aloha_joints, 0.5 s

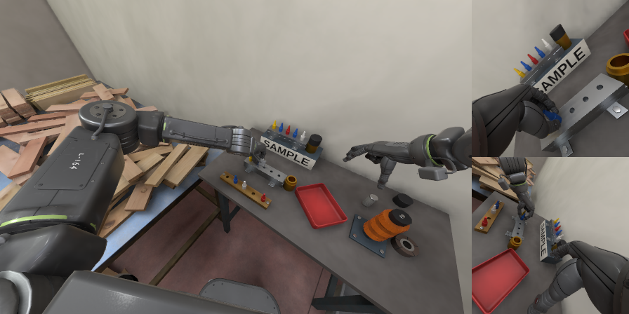R joints 87 83 -75 125 89 -63 12, 444 -277 182, 0 0 -100, 85 53 0, 81, tips 13 -11 103, 20 89 104, 5 90 105, -9 33 56, -18 33 51. L joints 93 27 -108 102 49 -49 68, 552 0 53, 7 -4 -100, -88 46 -8, 7, tips 13 -29 104, 21 -49 105, 5 -49 104, -8 -36 47, -19 -35 43. Torso joints 704. Base. Camera 130 13 514, 67 12 -73, 17 -98 0
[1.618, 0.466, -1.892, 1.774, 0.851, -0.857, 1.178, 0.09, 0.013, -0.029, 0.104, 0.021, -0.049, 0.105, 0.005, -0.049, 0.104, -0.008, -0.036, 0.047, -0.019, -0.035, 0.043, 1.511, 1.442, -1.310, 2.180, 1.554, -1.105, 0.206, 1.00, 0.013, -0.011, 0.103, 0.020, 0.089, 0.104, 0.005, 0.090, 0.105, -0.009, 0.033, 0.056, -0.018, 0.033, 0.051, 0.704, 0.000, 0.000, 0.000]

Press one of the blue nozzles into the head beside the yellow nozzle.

[1.602, 0.460, -1.896, 1.755, 0.845, -0.848, 1.174, 0.00, 0.016, -0.048, 0.096, 0.018, -0.038, 0.101, 0.005, -0.040, 0.101, -0.008, -0.035, 0.047, -0.018, -0.035, 0.043, 1.511, 1.436, -1.311, 2.171, 1.555, -1.106, 0.203, 1.00, 0.013, -0.010, 0.103, 0.020, 0.089, 0.104, 0.005, 0.090, 0.105, -0.009, 0.033, 0.056, -0.018, 0.033, 0.051, 0.703, 0.000, 0.000, 0.000]
